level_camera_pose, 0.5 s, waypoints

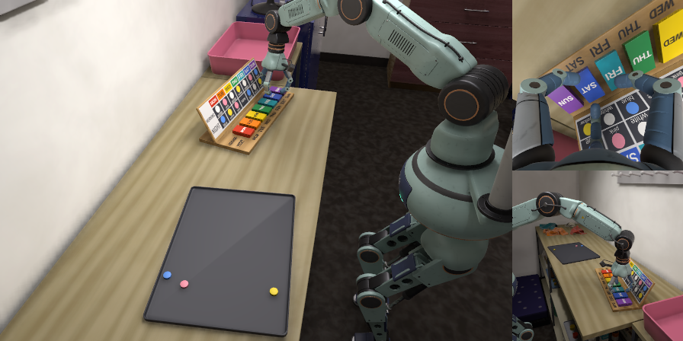R 63 681 1279, -6 99 -13, -99 -8 -10, 58, tips 0 -36 140, 30 17 135, -37 17 141. Base. Camera 741, 0 64 77, 100 0 0
R516670570494599487401492490058t500500500i500500500m500500500 B500500500

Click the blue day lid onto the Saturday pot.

R528651560497600494401497490090t500483507i516509511m491510506
